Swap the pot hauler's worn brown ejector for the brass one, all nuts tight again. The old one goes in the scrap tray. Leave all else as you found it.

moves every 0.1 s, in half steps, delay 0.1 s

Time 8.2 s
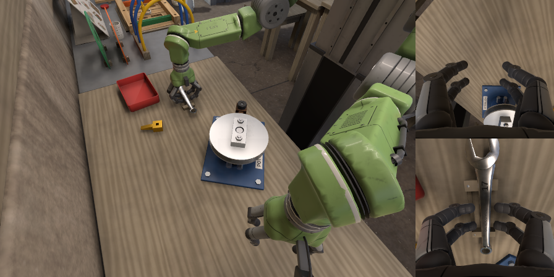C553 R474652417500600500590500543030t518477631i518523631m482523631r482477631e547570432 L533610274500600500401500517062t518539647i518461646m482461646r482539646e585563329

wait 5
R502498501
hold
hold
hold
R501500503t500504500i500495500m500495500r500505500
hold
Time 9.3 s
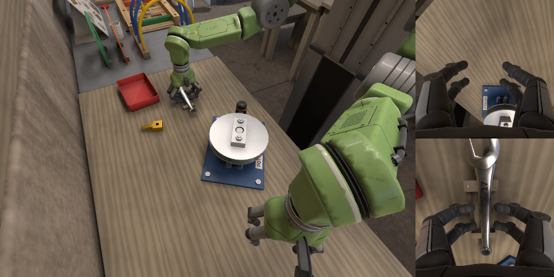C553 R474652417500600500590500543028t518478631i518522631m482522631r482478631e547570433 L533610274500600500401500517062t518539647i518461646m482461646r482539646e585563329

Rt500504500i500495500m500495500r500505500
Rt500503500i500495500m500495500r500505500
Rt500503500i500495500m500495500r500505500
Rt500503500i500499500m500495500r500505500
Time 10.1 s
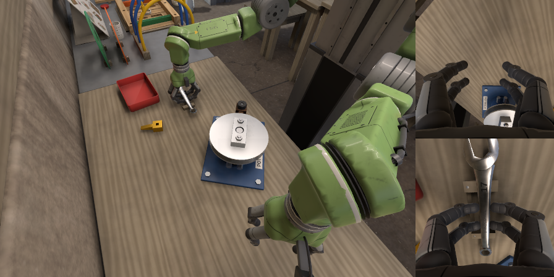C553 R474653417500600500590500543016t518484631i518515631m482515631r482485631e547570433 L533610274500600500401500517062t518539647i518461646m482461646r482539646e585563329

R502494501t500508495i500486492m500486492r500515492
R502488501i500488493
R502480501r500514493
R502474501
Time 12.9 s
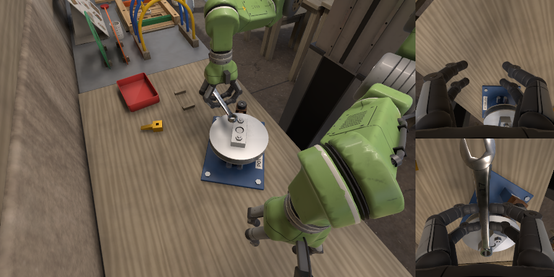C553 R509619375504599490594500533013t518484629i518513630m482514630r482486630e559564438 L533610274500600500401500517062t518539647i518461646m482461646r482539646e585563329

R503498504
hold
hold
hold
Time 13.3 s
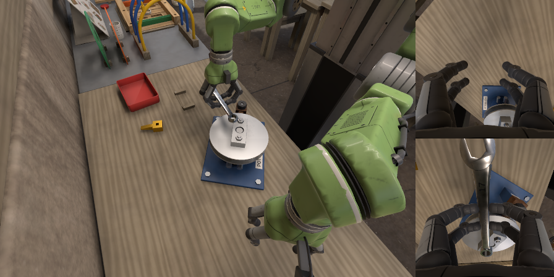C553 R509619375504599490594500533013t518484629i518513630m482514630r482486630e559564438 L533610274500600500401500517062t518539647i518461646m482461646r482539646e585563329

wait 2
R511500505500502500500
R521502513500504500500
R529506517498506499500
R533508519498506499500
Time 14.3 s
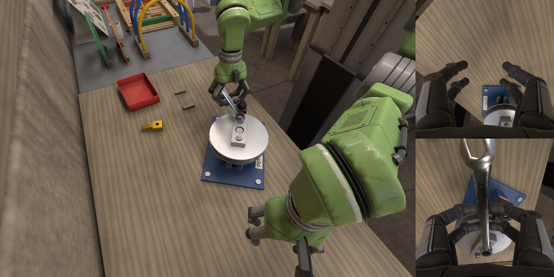C553 R517622379503599489596500528013t518484629i518513630m482514630r482486630e565565445 L533610274500600500401500517062t518539647i518461646m482461646r482539646e585563329

R502508501
R502504501
R503500499
R504498497
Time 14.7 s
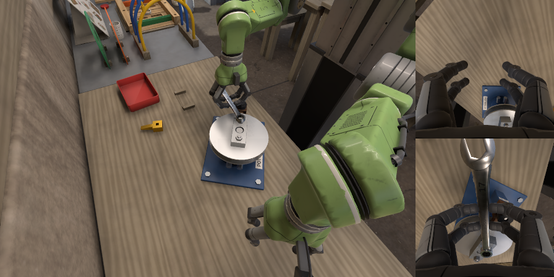C553 R517623379504599489596500528013t518484630i518513630m482514630r482486630e565565445 L533610274500600500401500517062t518539647i518461646m482461646r482539646e585563329

R502498496
R502498496
R502496496504500502500
R502492496507500504500
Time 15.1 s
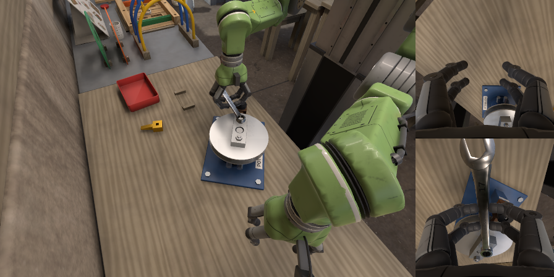C553 R517623379503599490596500528013t518484630i518513630m482514630r482486630e564566445 L533610275500600500401500517062t518539647i518461646m482461646r482539646e585563329

R504490497510500503500e487506491 Le500498500
R504490497512500504500
R503488499512500504500
R503488499512500504500
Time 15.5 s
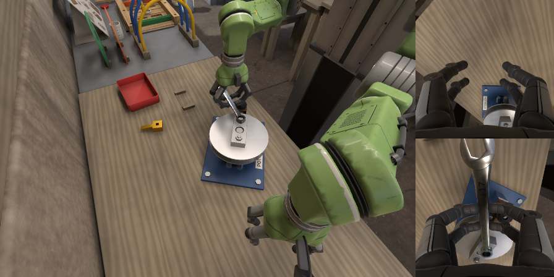C553 R517621379501600497596500528013t518484630i518513630m482514630r482486630e562566443 L533610275500600500401500517062t518539647i518461646m482461646r482539646e585563329

R502494501
R501496503504500502500
hold
hold
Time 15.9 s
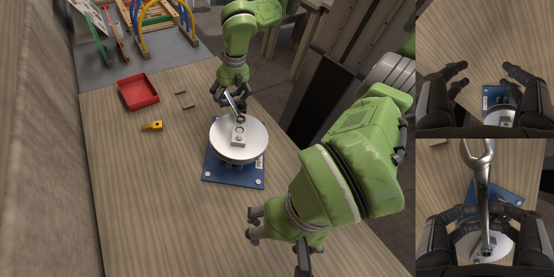C553 R517621379500600500596500528013t518484630i518513630m482514630r482486630e561565442 L533610274500600500401500517062t518539647i518461646m482461646r482539646e585563329

hold
R496498500500492500500t500509495i500486492m500484491r500516491
R490498497500484500500t500512493i500482489m500480487r500520487
R482498491500474500500i500481489r500521487
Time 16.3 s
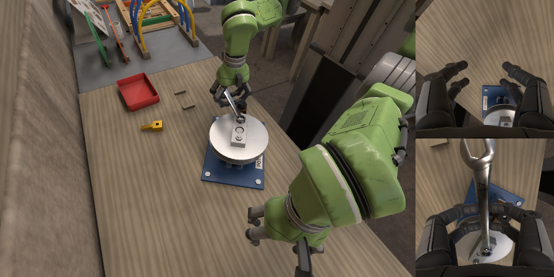C553 R516621379500600500595500532013t518485629i518513630m482513630r482486630e560565441 L533610274500600500401500517062t518539647i518461646m482461646r482539646e585563329

R477498488500466500500m500480487
R474496485499462502500
R470496480499462502500t500510494i500479487
R471498478499462502500
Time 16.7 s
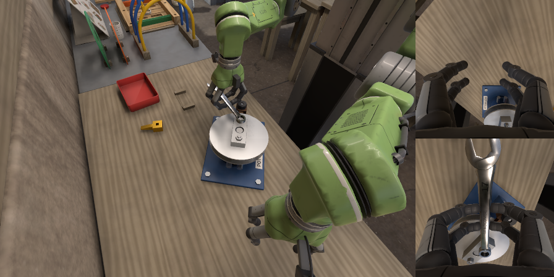C553 R512621377500600501585500553012t518487629i518515630m482513629r482486629e558565437 L533610275500600500401500517062t518539647i518461646m482461646r482539646e585563329

R470496476499460502500
R473496473500458500500
R478498473500460500500
R481496475499460502500
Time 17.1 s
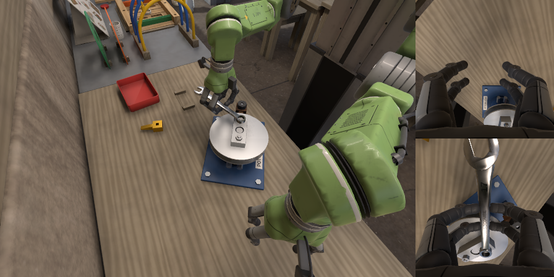C553 R506621372500600501564500577012t518486629i518513630m482514629r482487629e553564432 L533610274500600500401500517062t518539647i518461646m482461646r482539646e585563329

R484496474499462502500
R488496474499462502500
R490498475500464500500
R492498480500472500500
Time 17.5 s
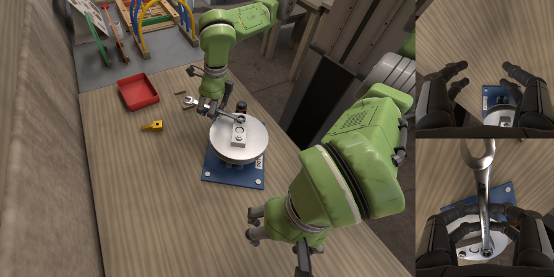C553 R503620366499600500542500591012t518485629i518513630m482513629r482487629e550563427 L533610274500600500401500517062t518539647i518461646m482461646r482539646e585563329

R496498487498480499500
R499498493497490501500
hold
hold
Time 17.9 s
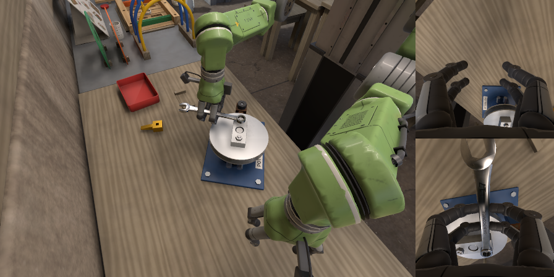C553 R502621364499600500530501595012t518485629i518513630m482514629r482487629e549563425 L533610274500600500401500517062t518539647i518461646m482461646r482539646e585563329

hold
R502498505500504500500
R504498506500508500500
R504498506501508498500
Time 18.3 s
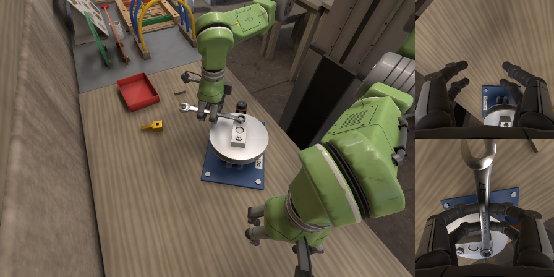C553 R502621364499600500533501595012t518485629i518513630m482513629r482487629e549563426 L533610274500600500401500517062t518539647i518461646m482461646r482539646e585563329

R502498505499504497500
R501498503496502494500
R502498501496500489500r500520488
R502496501496500489500
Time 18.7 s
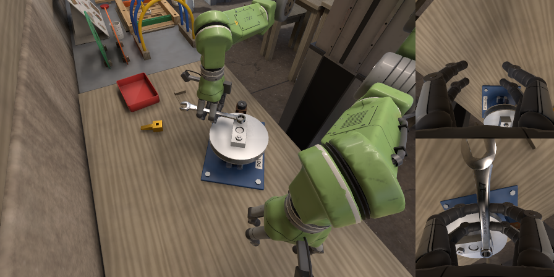C553 R502621365503600498535501594012t518485629i518513630m482513629r482486629e548563425 L533610274500600500401500517062t518539647i518461646m482461646r482539646e585563329

R501496503497500492500
R503498504498500495500
hold
hold
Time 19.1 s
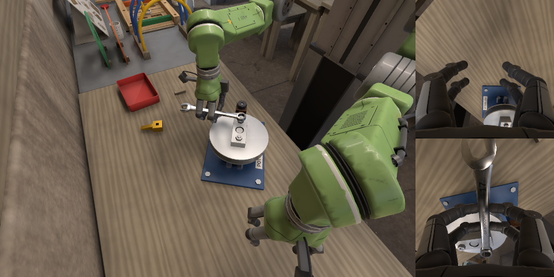C553 R502620365508600497534500594012t518485629i518513630m482513629r482486629e548562425 L533610274500600500401500517062t518539647i518461646m482461646r482539646e585563329

hold
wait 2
R501500503
hold
hold
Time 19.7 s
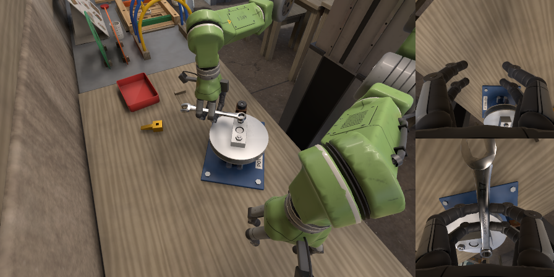C553 R502621365508600497534500594012t518485629i518513630m482513629r482486629e548562425 L533610274500600500401500517062t518539647i518461646m482461646r482539646e585563329

hold
R502494501t500510494i500482489m500482489r500518490
R502488501t500509494i500484490m500483490r500516491
R501478498500498500500t500508495i500485491m500484491r500515492
R498470490500496500500m500485492
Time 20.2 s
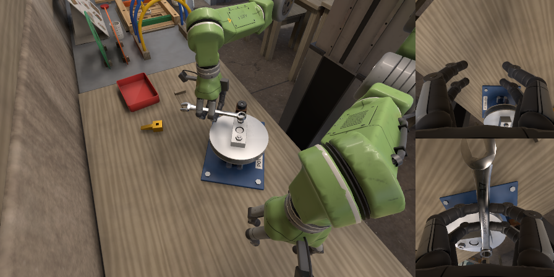C553 R502617364508600497534500594012t518485629i518513630m482513629r482486630e547561425 L533610274500600500401500517062t518539647i518461646m482461646r482539646e585563329

R495470470500488500500t500508496i500486492r500514493
R492480453500482500500m500486492
R492496449500480500500t500507496i500487493
R494514454500482500500m500486493
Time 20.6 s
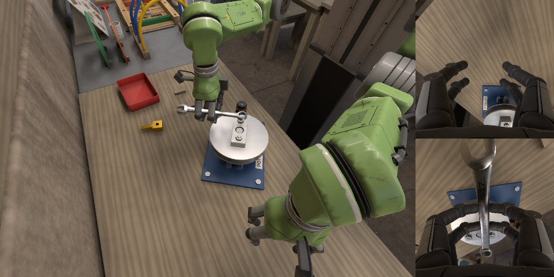C553 R500615355509600499522500598013t518485630i518513630m482513630r482486630e543559418 L533610274500600500401500517062t518539647i518461646m482461646r482539646e585563329

R496520471498488499500
R498516490
R501508503
hold
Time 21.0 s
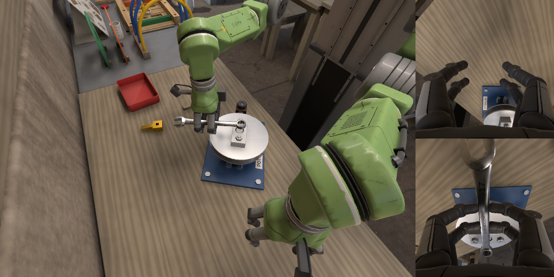C553 R500619352509600498518500598013t518485630i518513630m482514630r482486630e541560415 L533610274500600500401500517062t518539647i518461646m482461646r482539646e585563329

hold
hold
hold
hold
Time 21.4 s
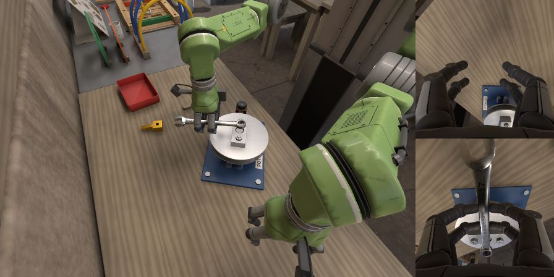C553 R500619352509600498518500598013t518485630i518513630m482514630r482486630e541560415 L533610274500600500401500517062t518539647i518461646m482461646r482539646e585563329

hold
hold
Ri500488493m500487492r500513493
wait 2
R499502493
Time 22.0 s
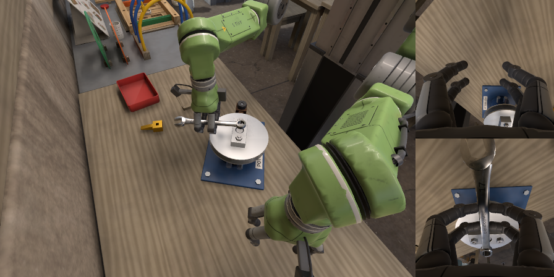C553 R500619352509600498518500598013t518485630i518513630m482513630r482486630e541560415 L533610274500600500401500517062t518539647i518461646m482461646r482539646e585563329

R496504482
R494506472501502498500
R493508470
R496510478499500497500
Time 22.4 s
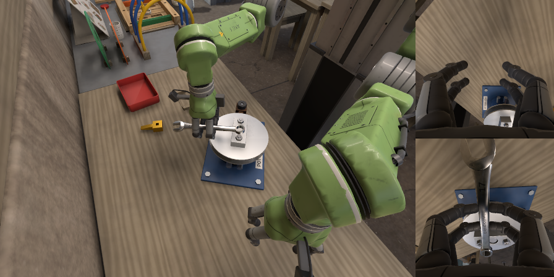C553 R498621346510599499519499598013t518485630i518513630m482513630r482486630e538560410 L533610274500600500401500517062t518539647i518461646m482461646r482539646e585563329

R499510488
R501510498
R502508501
R501504503
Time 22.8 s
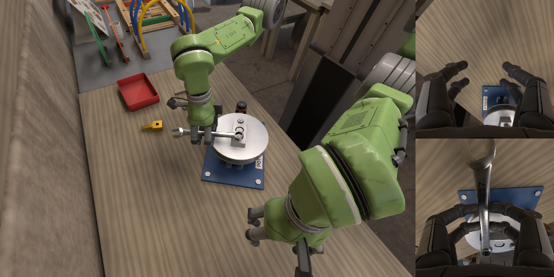C553 R498623345511599498519499598013t518485630i518513630m482513630r482486630e537560408 L533610274500600500401500517062t518539647i518461646m482461646r482539646e585563329

R504502502
R504500502
R504498500
R506498501
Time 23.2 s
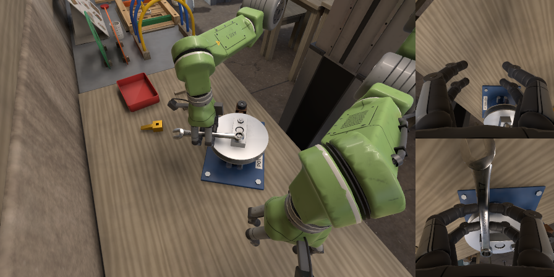C553 R499623345511599498519500598013t518484630i518513630m482513629r482486630e537561409 L533610274500600500401500517062t518539647i518461646m482461646r482539646e585563329

hold
R508496502500500504500
R506492501501500507500
R506490501502500510500
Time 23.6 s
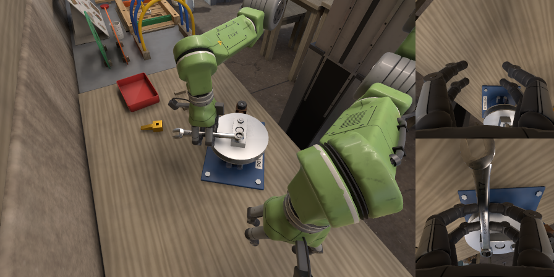C553 R499623345509600498519500598013t518484630i518513630m482513629r482486630e538561409 L533610274500600500401500517062t518539647i518461646m482461646r482539646e585563329

R506488501503500513500
R504488502503500513500
R504492502502500510500
R502494501501500507500
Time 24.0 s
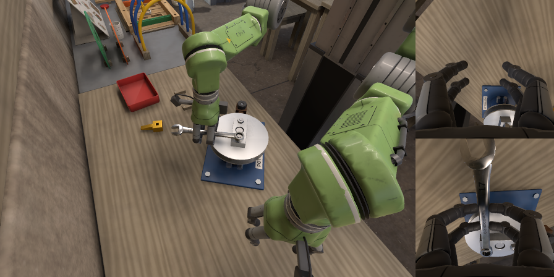C553 R498621345500600500519500598013t518484630i518513630m482513629r482486630e540561410 L533610274500600500401500517062t518539647i518461646m482461646r482539646e585563329

R501496503
R501498503
hold
L501498503
hold
R502498501t500509495i500486492m500485492r500516491
R502498496500494500500t500512492i500482488m500481488r500520487
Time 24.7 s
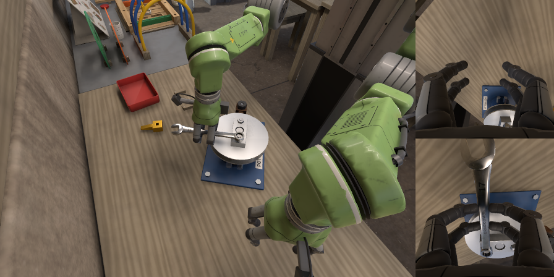C553 R498621345499600500519500598013t518484630i518513630m482513629r482486630e540561410 L533610274500600500401500517062t518539647i518461646m482461646r482539646e585563329

R501498489500484500500i500481488m500480488r500521487
R501498480500474500500
R502498474500466500500
R503496468499462502500
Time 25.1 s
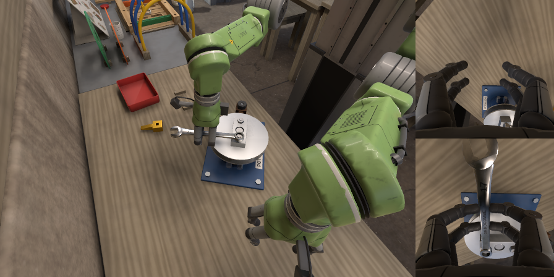C553 R498621342499600500506500600012t518487628i518515630m482514629r482487629e539560407 L533610275500600500401500517062t518539647i518461646m482461646r482539646e585563329

R505498464499460502500
R508498462500460500500t500509495i500478487
R512498463500458500500
R514498467499458502500
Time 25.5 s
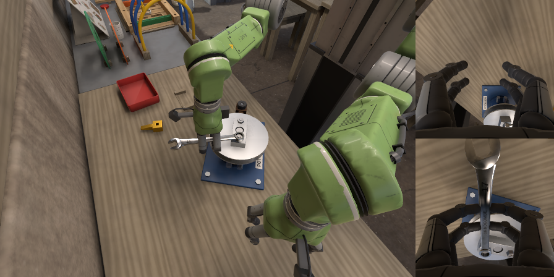C553 R499621335499600500474499597012t518486629i518514630m482514630r482487629e537558402 L533610274500600500401500517062t518539647i518461646m482461646r482539646e585563329

R514498471499460502500
R517498475500462500500e497484479
R518498478500462500500
R520498479498462499500
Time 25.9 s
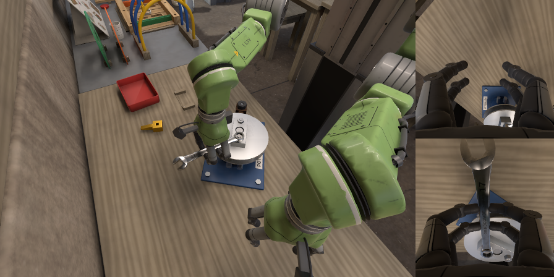C553 R501621329499600500451499587012t518485629i518513630m482514630r482487629e537555397 L533610274500600500401500517062t518539647i518461646m482461646r482539646e586562329

R519498480498464499500
R516498486500472500500
R513498491499480502500
R508498497
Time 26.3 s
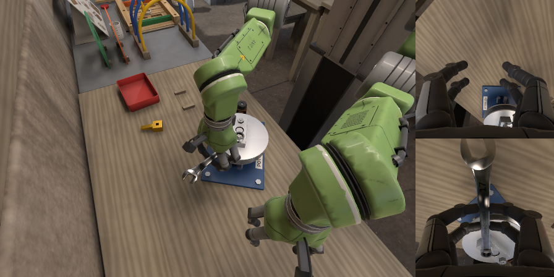C553 R505621325499600500431499573012t518485629i518513630m482514630r482487629e538554395 L533610274500600500401500517062t518539647i518461646m482461646r482539646e586562329

R504498502498496499500
hold
hold
R499498506500506500500
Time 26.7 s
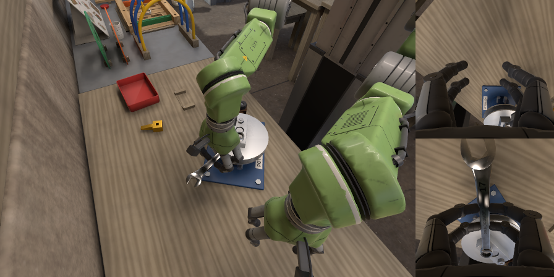C553 R505621324499600500429500570012t518485629i518513630m482514630r482487629e538554395 L533610274500600500401500517062t518539647i518461646m482461646r482539646e586562329

R496496507500508500500
R497496505500506500500
R500498504501504498500
R500498504504502496500
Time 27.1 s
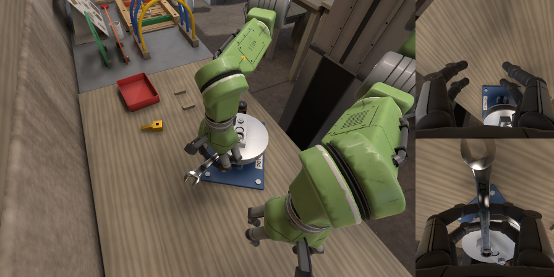C553 R505621325500600500432500573012t518485629i518513630m482514630r482487629e537554395 L533610274500600500401500517062t518539647i518461646m482461646r482539646e586562329

R501496503508502493500
R503496504508500493500
R503494504505500494500
R501496503504500496500
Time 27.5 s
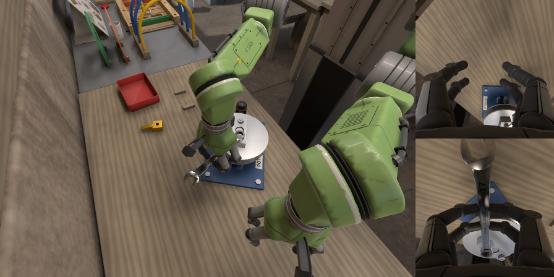C553 R505621325505600505432500574012t518485629i518513630m482514630r482487629e535551391 L533610274500600500401500517062t518539647i518461646m482461646r482539646e586562329

hold
R500498504500500500500
hold
R501496503
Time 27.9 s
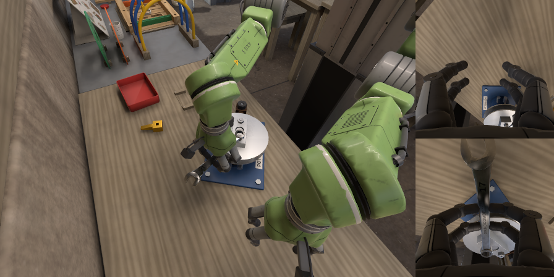C553 R505621325506600507432499574012t518485629i518513630m482514630r482487629e535551391 L533610274500600500401500517062t518539647i518461646m482461646r482539646e586562329

hold
hold
R501494503t500510494i500482489m500481489r500518490
R500486504t500509495i500483490m500483490r500516491
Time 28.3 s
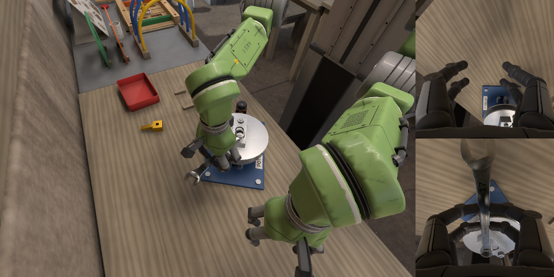C553 R505620325506600507432499574012t518485629i518513630m482514630r482487629e535551391 L533610274500600500401500517062t518539647i518461646m482461646r482539646e586562329

R497476510500504500500t500508495i500484491r500515492
R495468520499510502500i500485491m500484491
R485468544501524503500t500508496i500486492m500485492r500514493
R476476571503540504500t500507496
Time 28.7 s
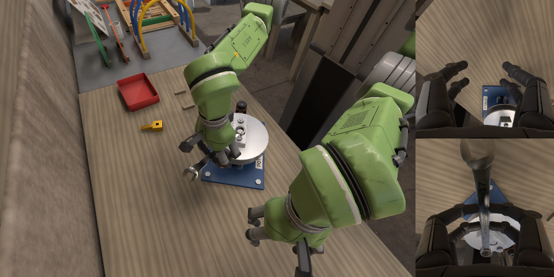C553 R503615329505600506439499579013t518485629i518513630m482514630r482486630e535550395 L533610274500600500401500517062t518539647i518461646m482461646r482539646e586562329

R467486593502554505500i500487493m500486492
R461494608502564505500
R458500615502568505500
R458502615502566505500
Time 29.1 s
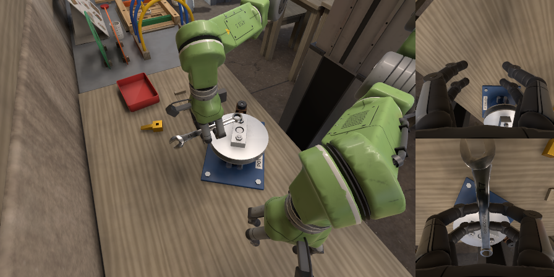C553 R496613348504600504473497596013t518485630i518513630m482514630r482486630e538554410 L533610274500600500401500517062t518539647i518461646m482461646r482539646e585562329

R459508614504566506500
R458516611504566506500
R458524611502566505500
R460530610502566505500
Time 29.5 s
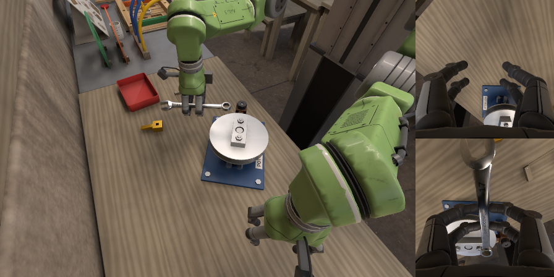C553 R486616374502600503527497596013t518485630i518513630m482514630r482486630e543559423 L533610274500600500401500517062t518539647i518461646m482461646r482539646e585562329

R464538607503564504500
R465548605503560504500e517518529
R471556602500558504500e519518525
R477562600500558504500
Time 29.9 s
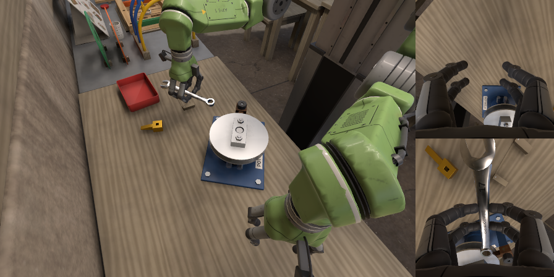C553 R479626396501600502566497575013t518485630i518513630m482514630r482486630e547563430 L533610274500600500401500517062t518539647i518461646m482461646r482539646e585563329

R480564597502556505500i500488493r500513492
R484564590502550505500
R489564571500540504500
R494564548500528504500
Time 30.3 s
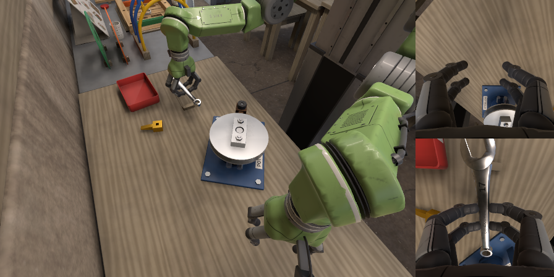C553 R475638413500600502587499549013t518485630i518513630m482513630r482486630e549568433 L533610274500600500401500517062t518539647i518461646m482461646r482539646e585563329

R496558525501514503500
R500550509
R501536503
R502524501t500505497i500491495m500490495r500511495
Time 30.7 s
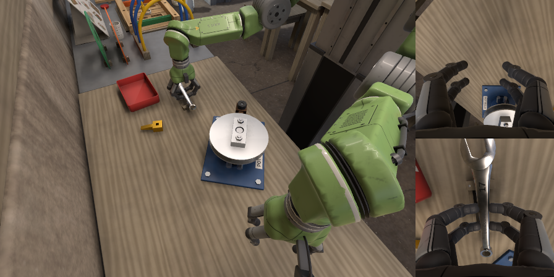C553 R474651417499600502592500540013t518485630i518513630m482513630r482486630e548571433 L533610274500600500401500517062t518539647i518461646m482461646r482539646e585563329

R502512501t500502499i500497498m500496498r500504498
R502506501t500499500i500501500m500500501r500500501
R502502501t500499500m500501500r500499500
Rt500498500i500501500m500501500r500499500
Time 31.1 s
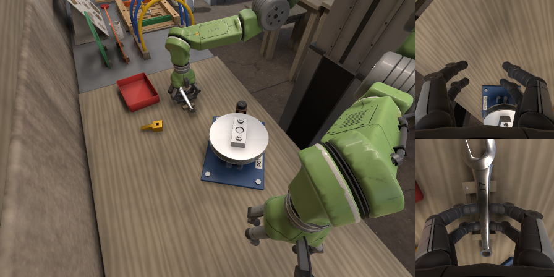C553 R474653417499600502591500540016t518483630i518515630m482515631r482484631e548572433 L533610274500600500401500517062t518539647i518461646m482461646r482539646e585563329

Rt500498499i500502499m500502499r500498499
Rt500494500i500506499m500506499r500494499
Ri500507500m500508500r500492500
Rt500497501i500506501m500506501r500495501
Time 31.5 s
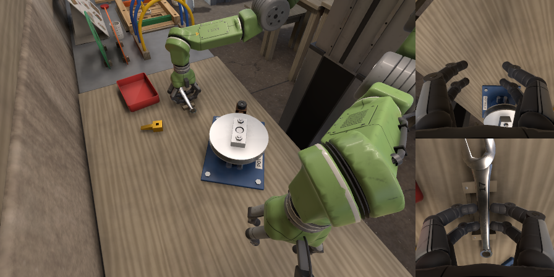C553 R474653417499600502591500540026t518478630i518520629m482520630r482479630e548572433 L533610274500600500401500517062t518539647i518461646m482461646r482539646e585563329

hold
hold
R502494501
R502486501
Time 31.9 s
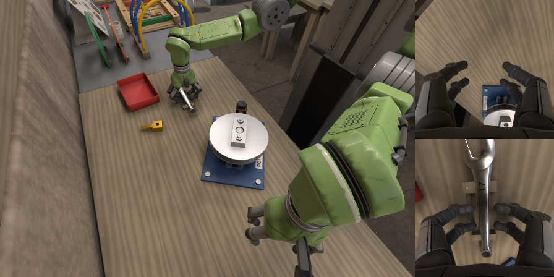C553 R474652417499600502591500540030t518477631i518523630m482523631r482477631e548572433 L533610274500600500401500517062t518539647i518461646m482461646r482539646e585563329

R502476501
R504466497500504500500t500503500i500498500m500498500r500503500
R508454484500516500500t500504499i500497499m500496499r500504498
R519448467500532500500t500502500i500498500m500498500r500502500
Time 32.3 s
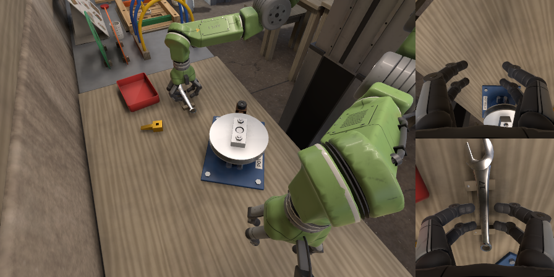C553 R475647417499600502592500538028t518479631i518522630m482522631r482478631e550570433 L533610274500600500401500517062t518539647i518461646m482461646r482539646e585563329

R531444444497556501500t500502499i500496499m500496498r500504498
R541442422497578501500t500505497i500492496m500492496r500509496
R550442413498588499500t500499501i500500501m500501501r500499501
R556442412498592499500i500503502m500503502
